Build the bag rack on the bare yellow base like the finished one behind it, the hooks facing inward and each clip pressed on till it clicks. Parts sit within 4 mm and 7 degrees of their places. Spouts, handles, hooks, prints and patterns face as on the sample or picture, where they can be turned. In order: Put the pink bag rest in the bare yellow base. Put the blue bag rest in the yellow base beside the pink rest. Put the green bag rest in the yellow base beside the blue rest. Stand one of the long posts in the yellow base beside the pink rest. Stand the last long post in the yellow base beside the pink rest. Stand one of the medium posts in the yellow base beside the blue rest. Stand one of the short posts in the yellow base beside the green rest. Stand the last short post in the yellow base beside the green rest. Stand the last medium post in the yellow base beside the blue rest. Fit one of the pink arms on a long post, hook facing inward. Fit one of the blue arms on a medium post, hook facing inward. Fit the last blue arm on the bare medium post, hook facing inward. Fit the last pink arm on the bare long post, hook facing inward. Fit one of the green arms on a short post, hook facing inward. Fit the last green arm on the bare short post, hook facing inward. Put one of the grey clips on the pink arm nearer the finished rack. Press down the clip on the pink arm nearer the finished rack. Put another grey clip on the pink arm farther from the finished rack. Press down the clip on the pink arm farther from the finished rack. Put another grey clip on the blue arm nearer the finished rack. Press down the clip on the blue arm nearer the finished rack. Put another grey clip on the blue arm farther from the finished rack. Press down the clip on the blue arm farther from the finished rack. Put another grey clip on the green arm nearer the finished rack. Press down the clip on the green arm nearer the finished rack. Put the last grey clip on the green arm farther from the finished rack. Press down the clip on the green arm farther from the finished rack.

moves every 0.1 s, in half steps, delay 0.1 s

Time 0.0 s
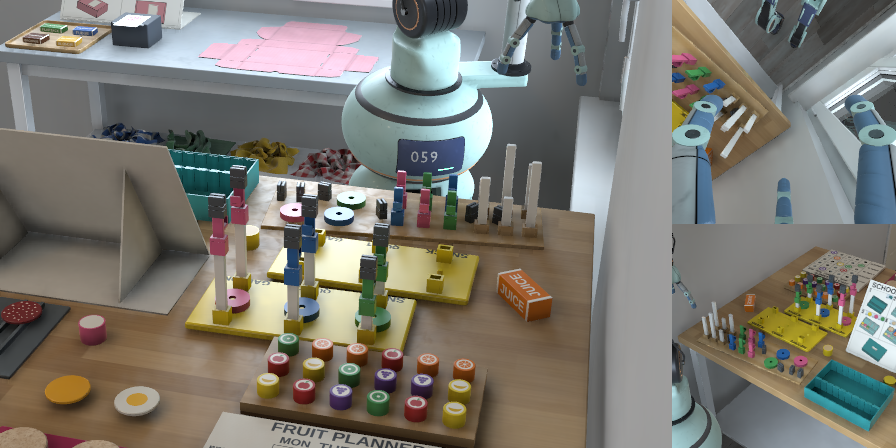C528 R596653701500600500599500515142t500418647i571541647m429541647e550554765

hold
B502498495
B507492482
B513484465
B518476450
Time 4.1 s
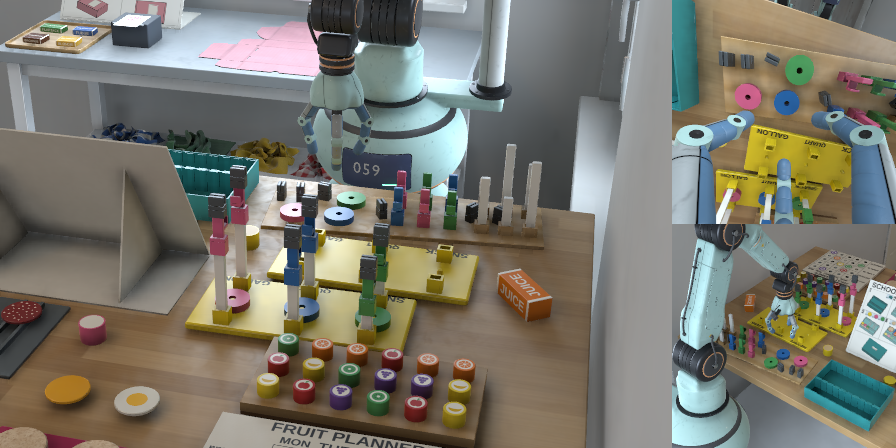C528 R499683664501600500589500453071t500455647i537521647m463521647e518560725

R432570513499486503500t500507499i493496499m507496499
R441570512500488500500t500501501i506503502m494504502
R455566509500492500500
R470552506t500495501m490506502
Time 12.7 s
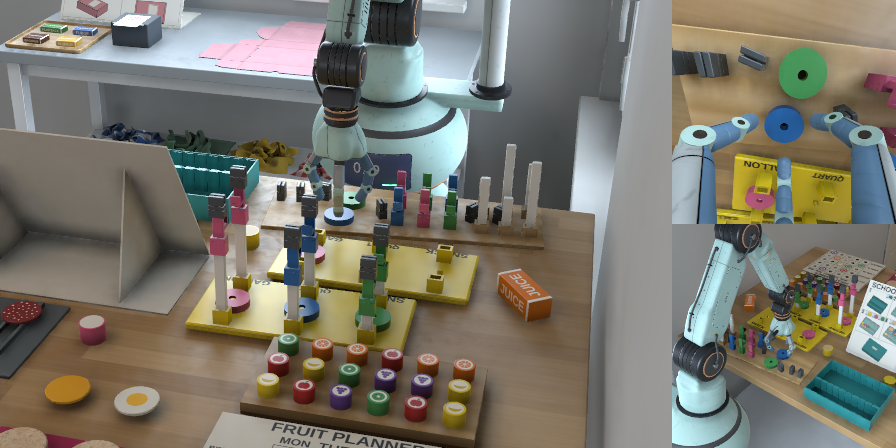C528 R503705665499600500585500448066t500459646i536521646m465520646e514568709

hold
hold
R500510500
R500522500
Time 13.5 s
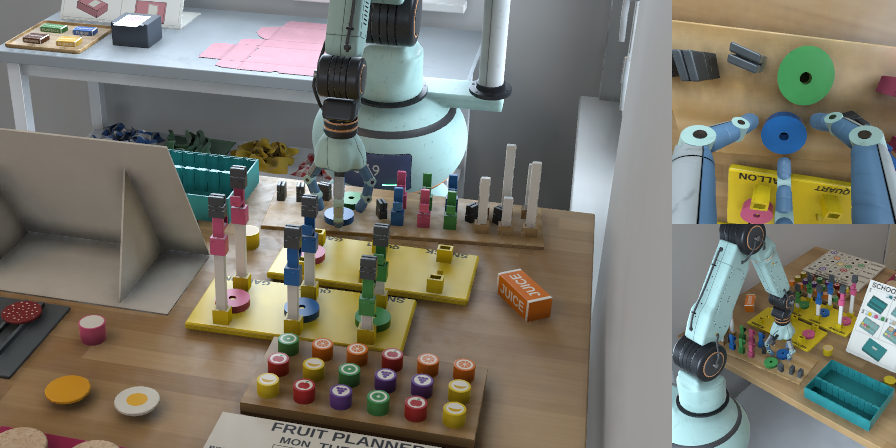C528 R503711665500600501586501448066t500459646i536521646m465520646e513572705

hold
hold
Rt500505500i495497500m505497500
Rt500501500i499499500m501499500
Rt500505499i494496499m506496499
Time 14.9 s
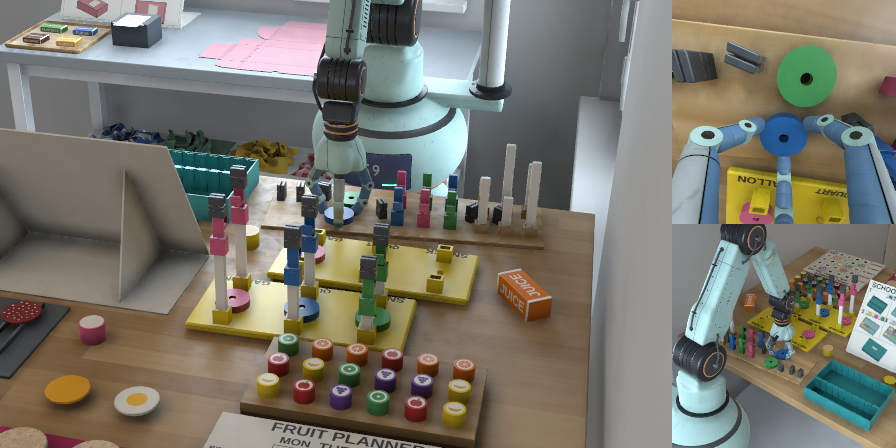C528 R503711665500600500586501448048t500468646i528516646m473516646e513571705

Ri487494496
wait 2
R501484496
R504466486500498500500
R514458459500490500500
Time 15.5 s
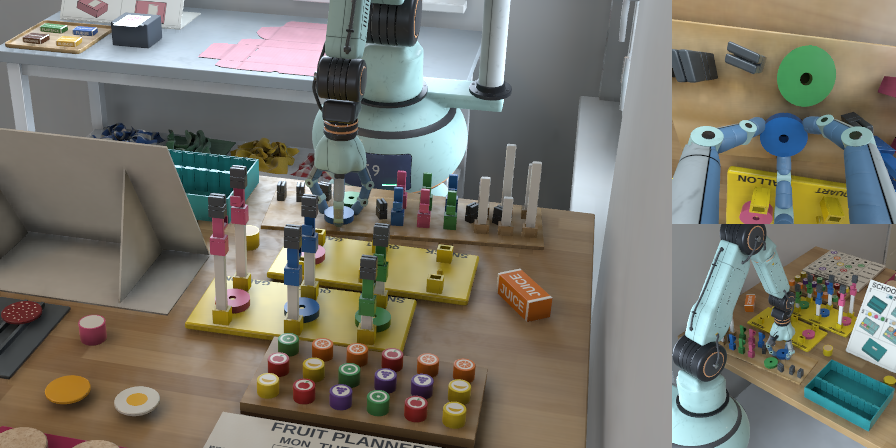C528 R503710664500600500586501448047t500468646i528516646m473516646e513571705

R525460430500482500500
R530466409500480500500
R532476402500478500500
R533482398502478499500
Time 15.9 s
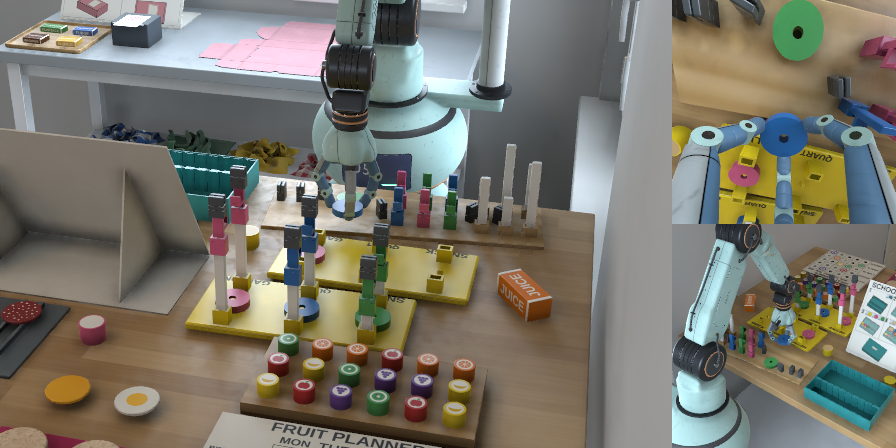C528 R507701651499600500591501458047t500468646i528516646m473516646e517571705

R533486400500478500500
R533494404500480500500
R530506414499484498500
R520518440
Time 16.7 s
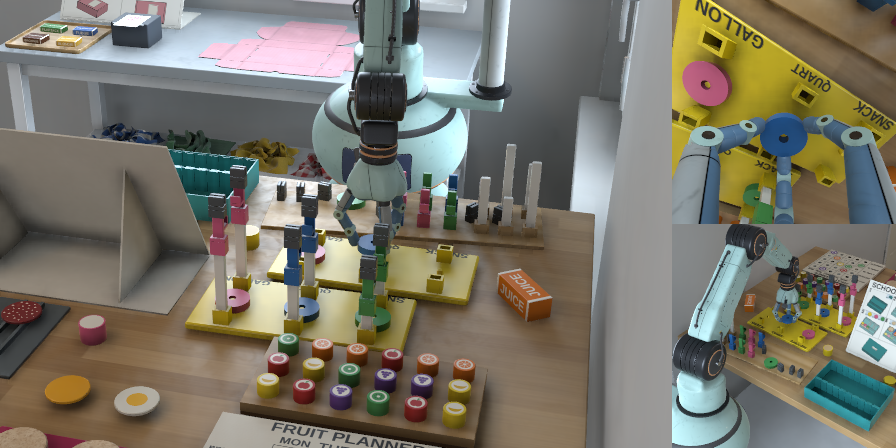C528 R517702620499600501597501477047t500468646i528516646m473516646e521586688

hold
R501512502497500499500
R501524502
R500524500
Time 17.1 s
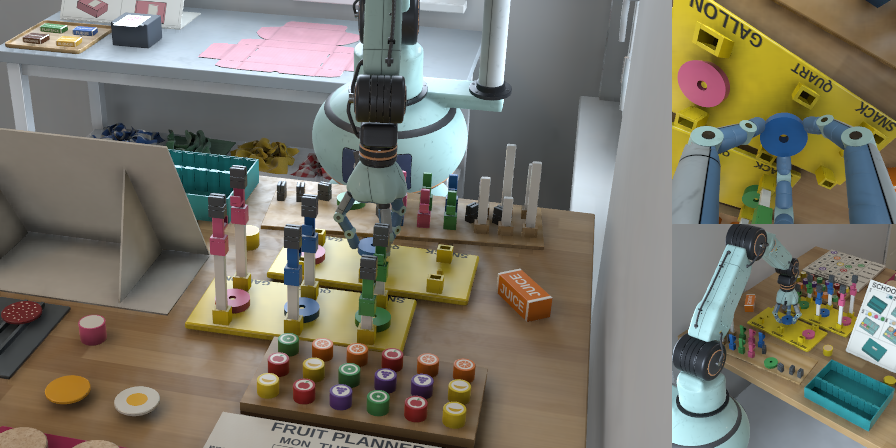C528 R518704620500600500597500477047t500468646i528516646m473516646e521586688

R500518500
R500514500
R500512500
R500512500
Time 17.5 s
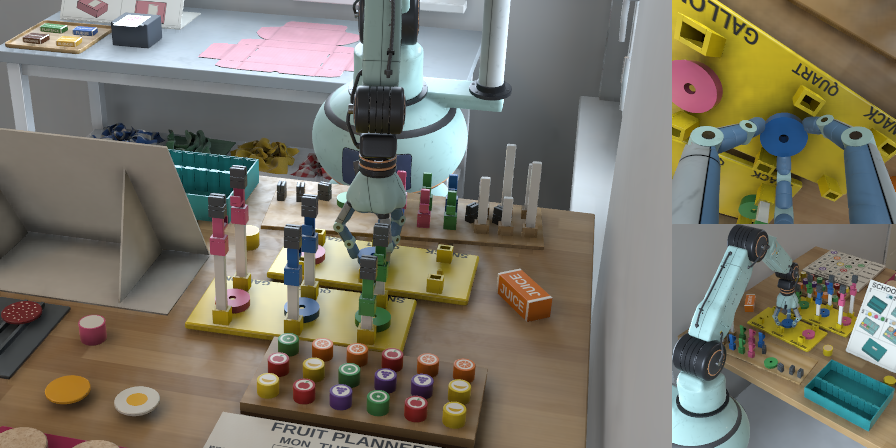C528 R518708620500600500597500477047t500468646i528516646m473516646e521588686

R500514500
R500510500
hold
hold
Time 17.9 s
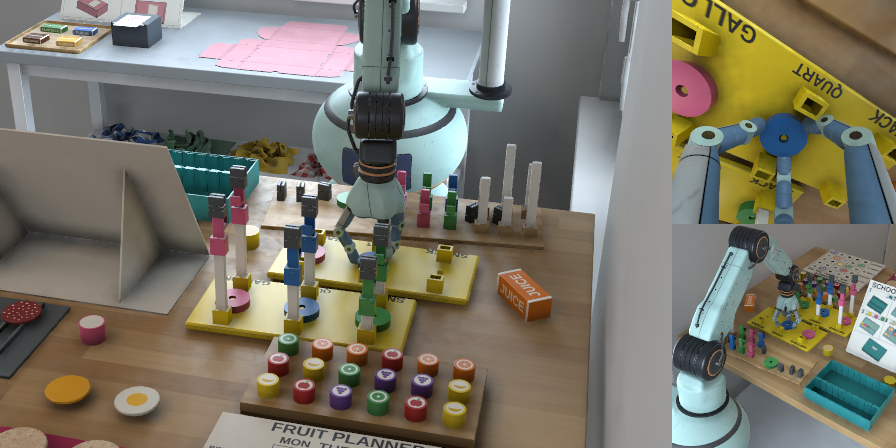C528 R518710620500600500597500477048t500468646i528516646m472516646e521589685

Rt500504499i493497498m506497498
Rt500499500i499500500m501500500
Rt500498500i502501500m498501500
Rt500496500i504502500m497502500
Rt500496500m497502500
R500500500t500497500i503502500
Rt500499500i503502500m498501500
hold
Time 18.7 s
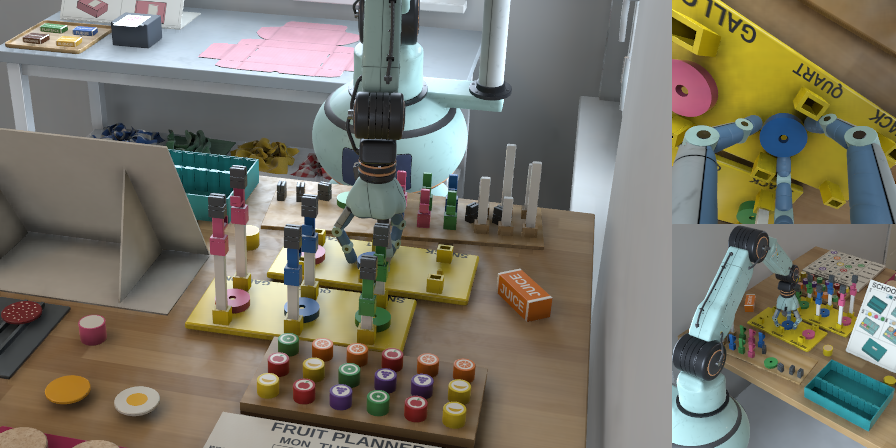C528 R517710620500600500597500477056t500463646i531518646m469518646e521589685

hold
hold
R500486500t500497500i502501500m497502500
R499468503i502501501
R498454520500506500500t500497501i502501501m497502501
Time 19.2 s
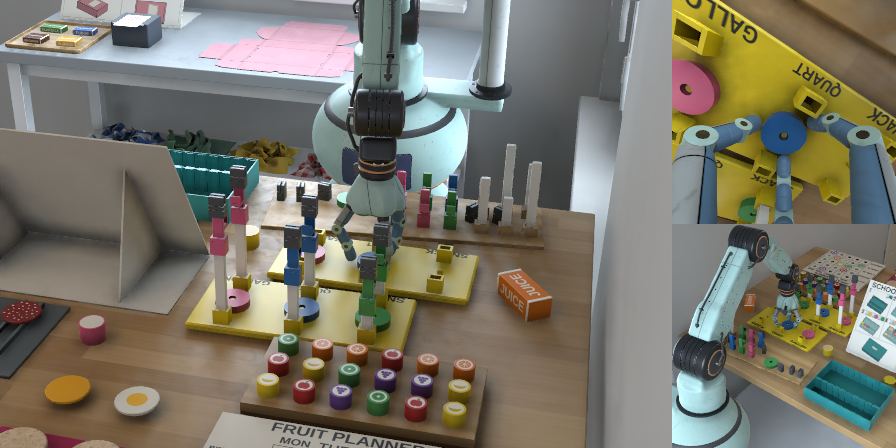C528 R517708620500600500597500477060t500462646i533519646m467519646e521589686

R495450540502514499500t500498501
R491454566500526500500i501501500
R487466585500536500500
R484474596502540499500
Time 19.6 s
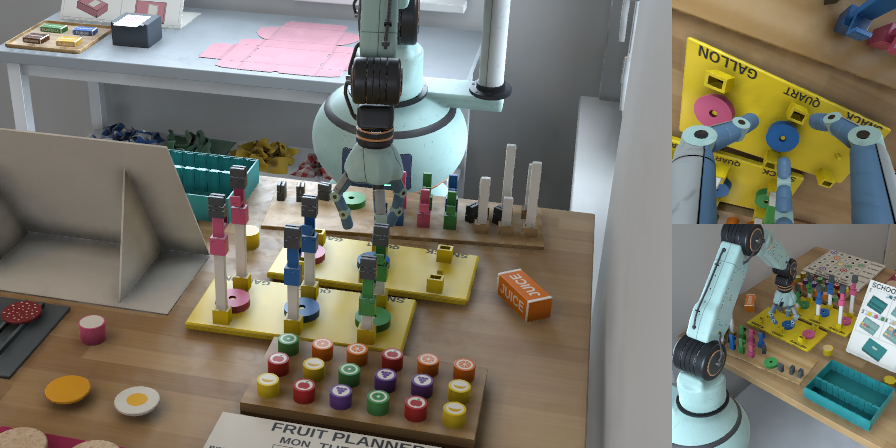C528 R516698631500600499593500463065t500459647i535520646m465520647e520579694

R484480596502542499500
R484482596502544499500
R484482596502542499500
R487484598502542499500
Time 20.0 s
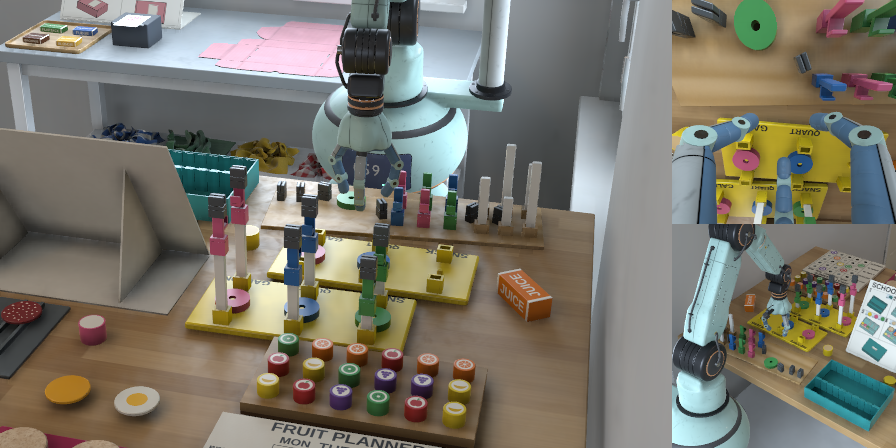C528 R513693652500600500576500436066t500459647i536521646m465520647e519568709

R486488596502542499500
R486504594503538501500
R487522585503532501500
R490544565500520500500
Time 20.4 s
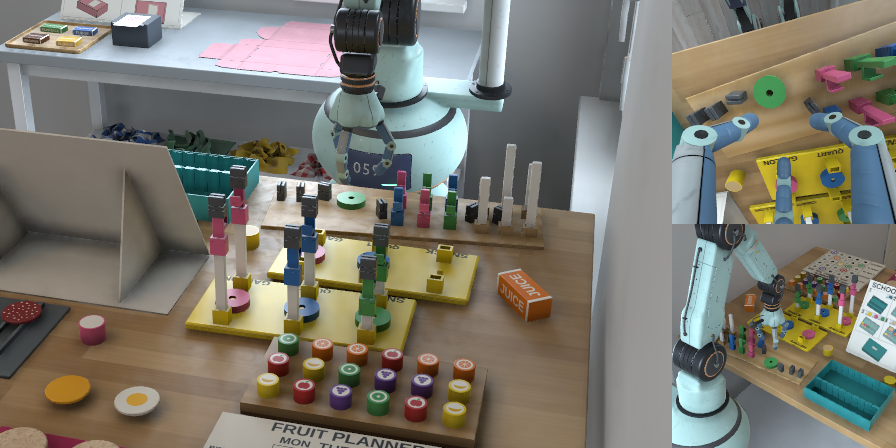C528 R509693675500600500552500414066t500459647i536521646m465520647e519560725

R493560542500510500500
R496556520
R498540507
R501518502
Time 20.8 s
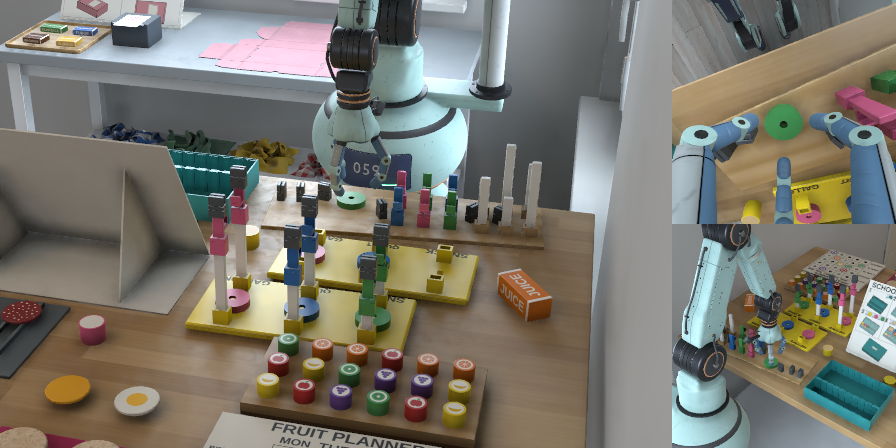C528 R508704681500600500548500412066t500459647i536521646m465520647e517562719

R500506500
hold
hold
R500510500
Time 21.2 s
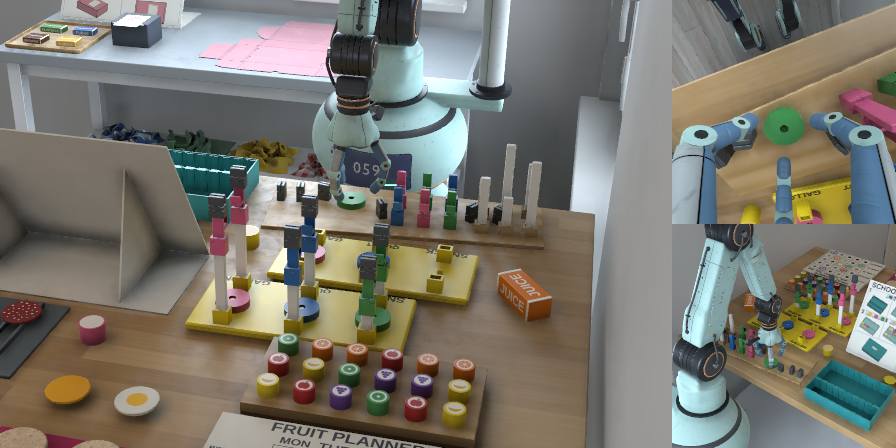C528 R508705681500600500548500412066t500459647i536521646m465520647e517564717

R500522500
R500526500
R499524498
R500514500
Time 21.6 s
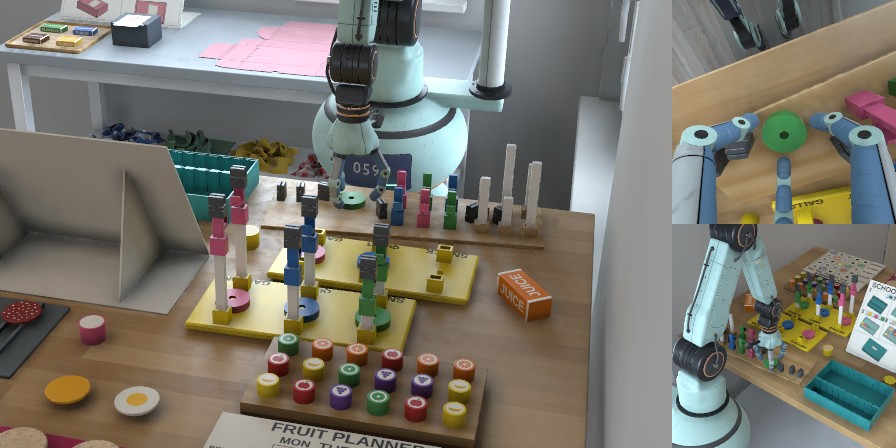C528 R508710681500600500548500412066t500459647i536521646m465520647e516566713

hold
hold
hold
Rt500505500i495497500m505498500
Ri491495500
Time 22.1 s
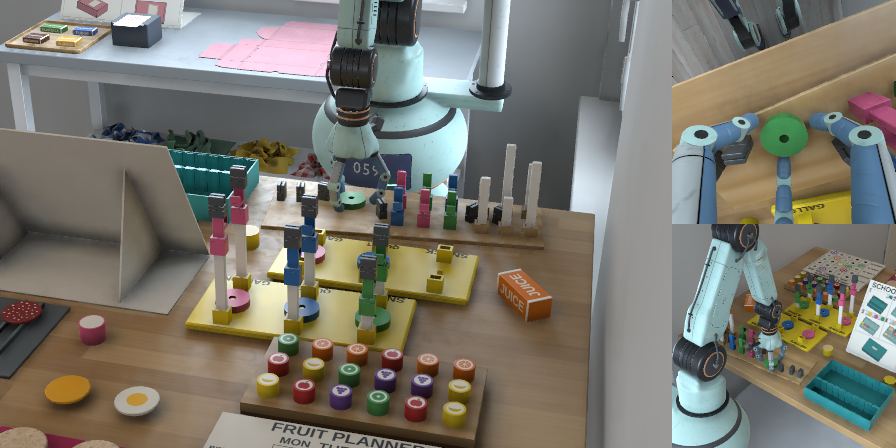C528 R508711681500600500548500412066t500459647i536521646m465520647e515567711

Rt500506500m505497500
Rt500506500i496498500m505497500
Rt500506500i497498500m505497500
Rt500502500m502499500
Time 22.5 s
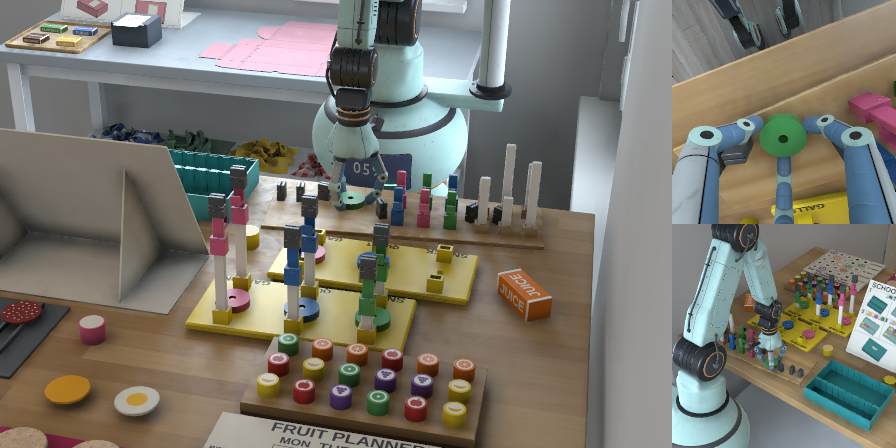C528 R508711681500600500548500412052t500466647i528516646m469518647e515567711

Rt500505498i493496498m507495498
Rt500509496i488493495m513492495
Rt500511496i486492494m515491494
Ri487492495
Ri488493496
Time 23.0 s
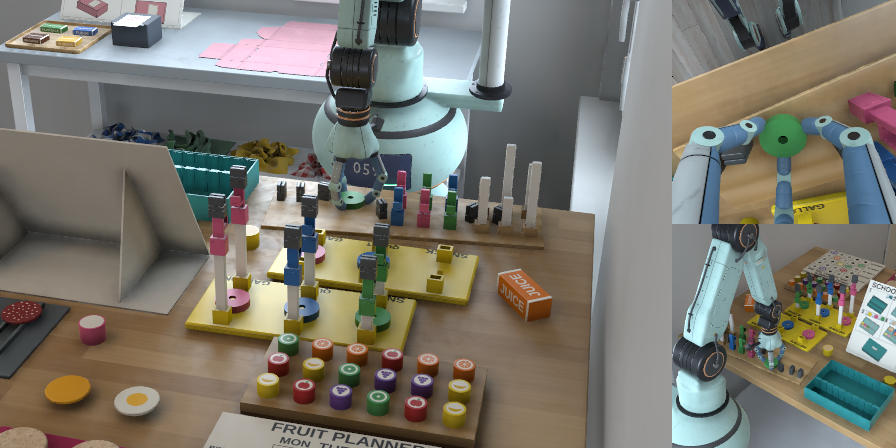C528 R508711681500600500548500412047t500468646i526515646m471517646e515567711

hold
hold
R500482500
R502462499500498500500
R503436497500490500500
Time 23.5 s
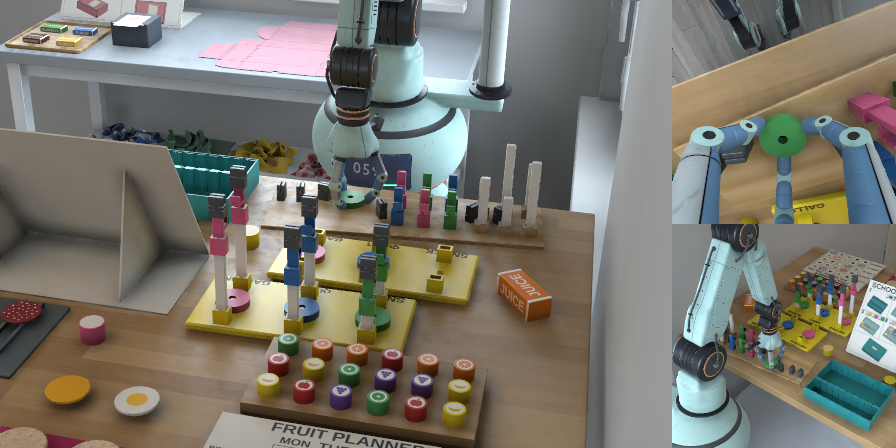C528 R508708681500600500548500412047t500468646i526515646m472517646e516564715

R505420490500484500500
R517416469500476500500
R529428448502470499500
R539456428502468499500
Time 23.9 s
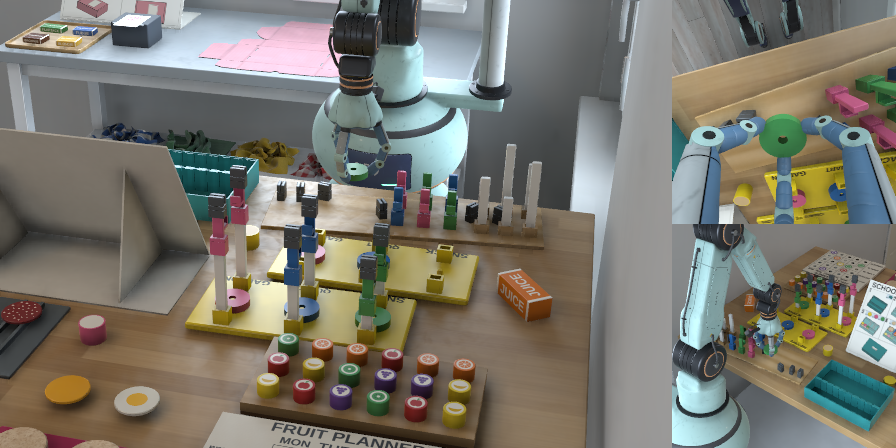C528 R510693678500600499558500419047t500468646i526515646m472517646e520559726

R546482412500468500500
R549502407500468500500
R549512409500468500500
R549516409499468498500
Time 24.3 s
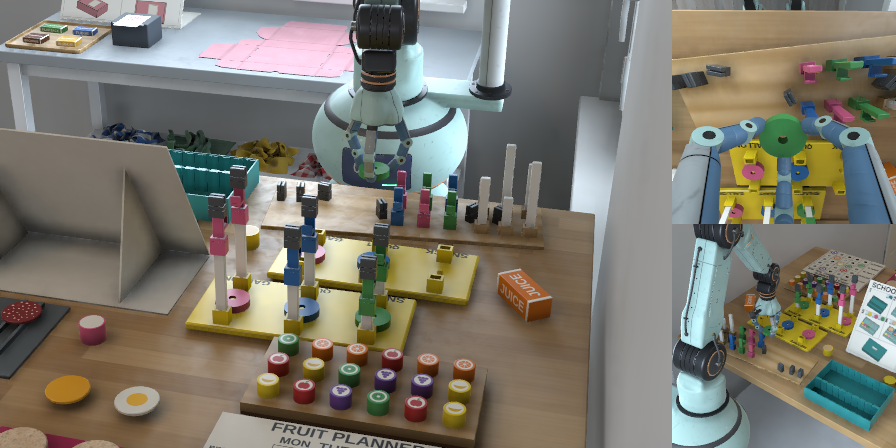C528 R519688660499600500576501435047t500468646i526515646m472517646e522562720

R549516409497468499500
R549516409497468499500
R549516409498470501500
R549518409498470501500m513491495
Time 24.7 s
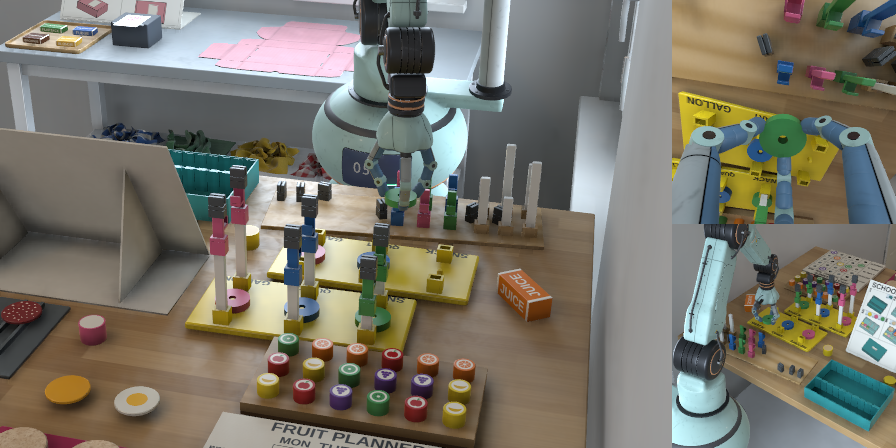C528 R530691640500600501589501455047t500468646i526515646m472517646e526570705

R547520410497472499500
R544526417497480499500
R537532430499486498500
R524534454
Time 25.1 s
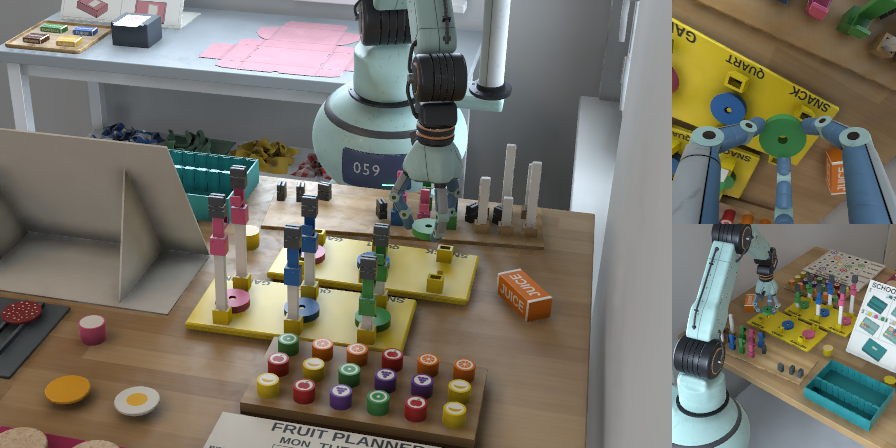C528 R541696621499600500597501474047t500468646i526515646m471516646e531583691

R511530477498498501500
R504518492
hold
hold
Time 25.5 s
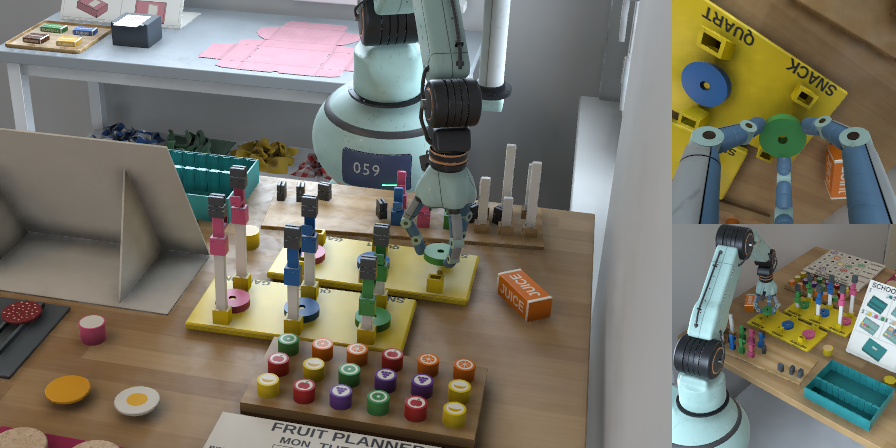C528 R544702614499600500597501477047t500468646i526515646m471516646e534590685

hold
R500512500499500498500
R501524502
R501526502499502498500
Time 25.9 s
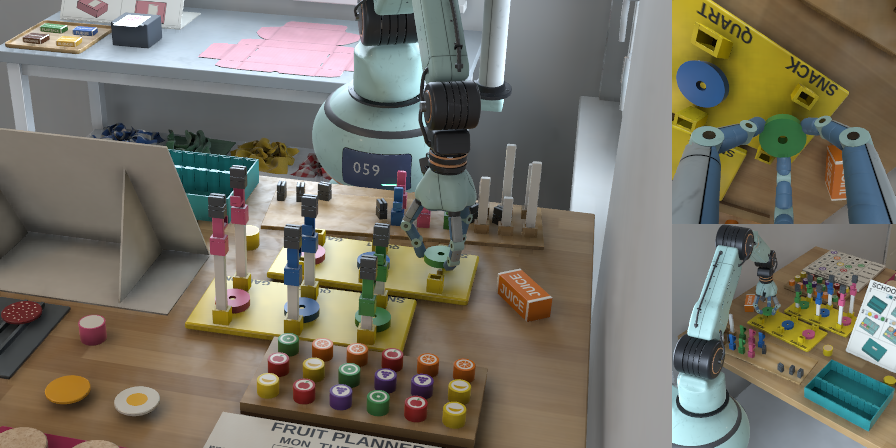C528 R544704614500600500597500477047t500468646i526515646m471516646e534590685

R500520500
R500514500
R500510500
R500512500
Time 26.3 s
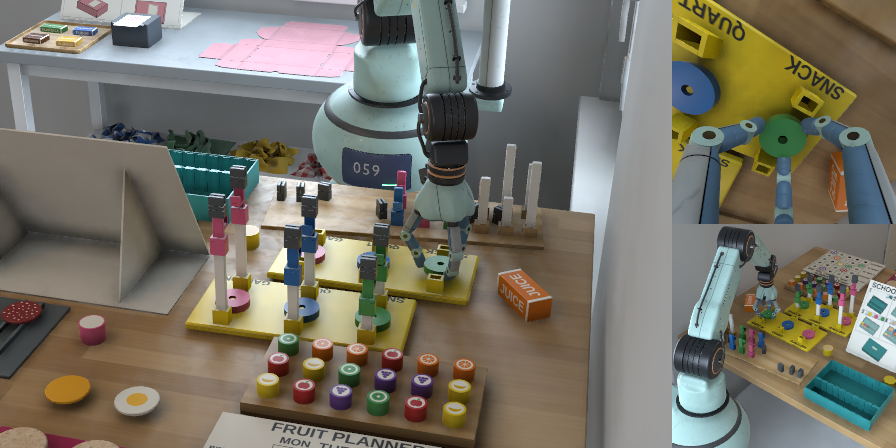C528 R545708614501600499597499476047t500468646i526515646m471516646e534592683

R498514501
R498510501
hold
hold
Rt500505499i494496498m507495498
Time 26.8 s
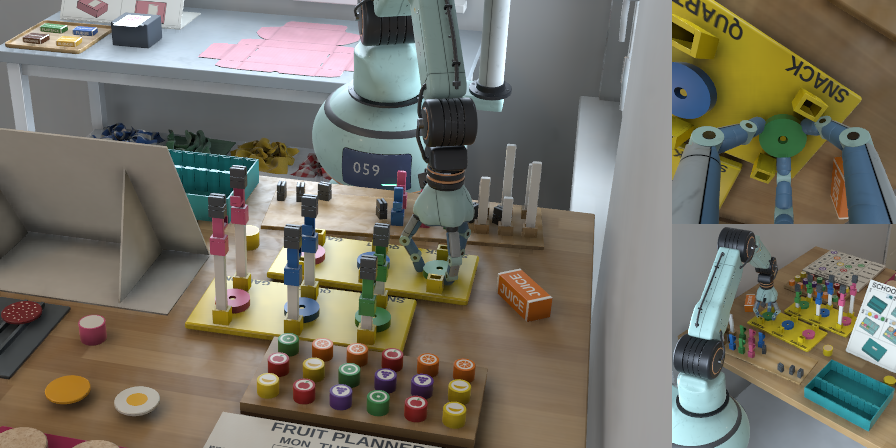C528 R544710614501600499597499476047t500468646i526515646m471516646e534593682

Rt500501500i499500500m501500500
Rt500498500i502501500m498501500
Rt500496500i504502500m497502500
Rt500494500i507503500m495502500
Rt500493500i508504500m495503500
Rt500493500m495503500
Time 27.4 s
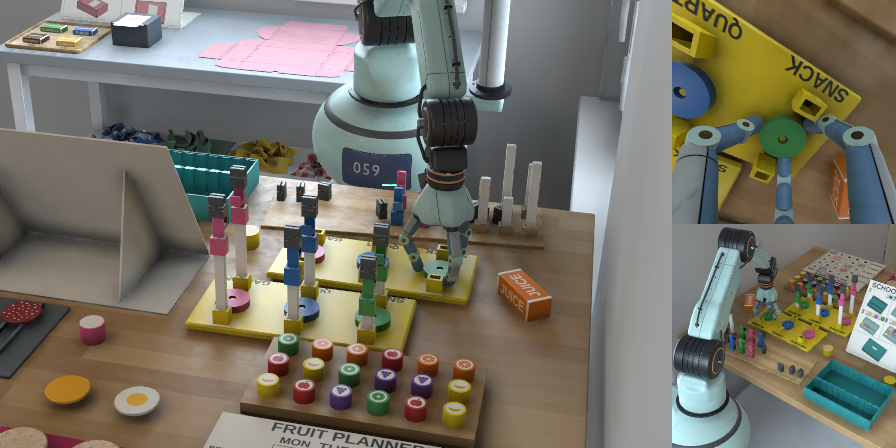C528 R544710614501600499597499476058t500463646i531518646m467519646e534593682

Ri505503500
Rt500496501i504502501
Rt500501500i498499500m503499500
R500498500t500507499i491495498m509495498
R500492500t500512498i485492497m515492497
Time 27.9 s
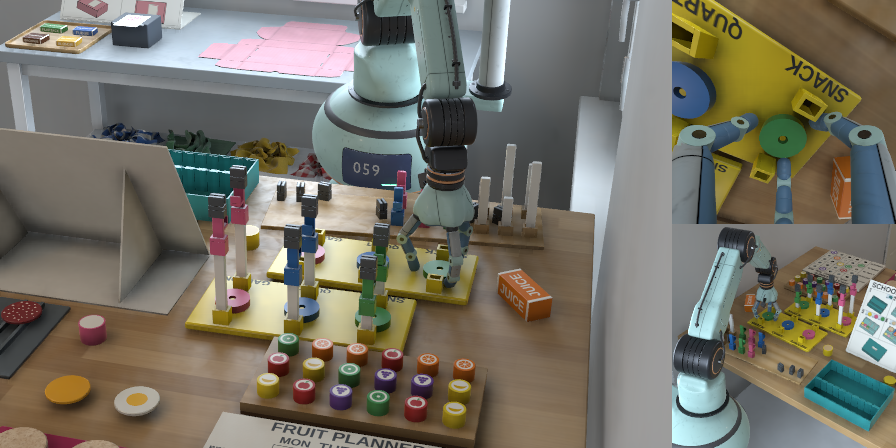C528 R544710614501600499597499476066t500459646i535520646m464521646e534593682

R500484500t500512498i486492497m514492497
R500476500t500496501i506503502m495503502
R500476500t500493502i510506503m492504502
R500480500i512507503m490504502
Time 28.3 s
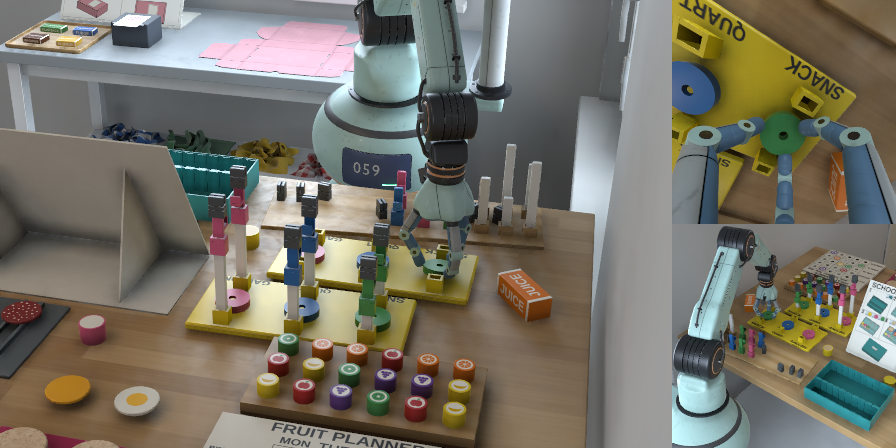C528 R544707614501600499597499476045t500467645i524514644m474517645e533592683

R502490499t500497501i505503501m496502501
Rm499500500
R500500500t500501499i499500499
hold
